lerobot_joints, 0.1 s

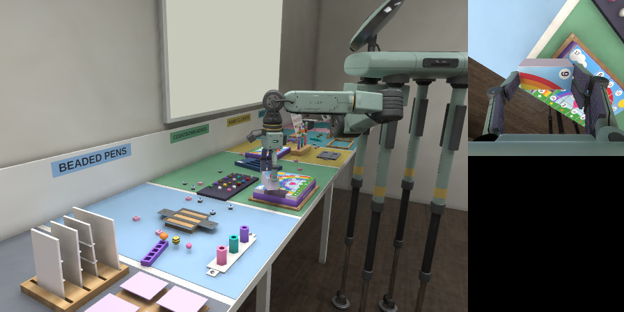R joints -100 109 86 103 71 90 -17, 560 355 122, 0 0 -100, 24 -97 0, 78. Torso joints 619. Base. Camera 614 1395 460, 7 -96 -26, -100 -7 1
{"j1.pos": -100.4, "j2.pos": 108.9, "j3.pos": 85.6, "j4.pos": 102.6, "j5.pos": 70.6, "j6.pos": 90.1, "j7.pos": -16.7, "grip.pos": 65, "t1.pos": 619.2, "forward.pos": 0.0, "left.pos": 0.0, "turn_left.pos": 0.0}

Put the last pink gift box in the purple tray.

{"j1.pos": -101.4, "j2.pos": 110.1, "j3.pos": 85.9, "j4.pos": 104.3, "j5.pos": 69.4, "j6.pos": 89.0, "j7.pos": -26.2, "grip.pos": 63, "t1.pos": 619.2, "forward.pos": 0.1, "left.pos": 0.2, "turn_left.pos": 0.0}
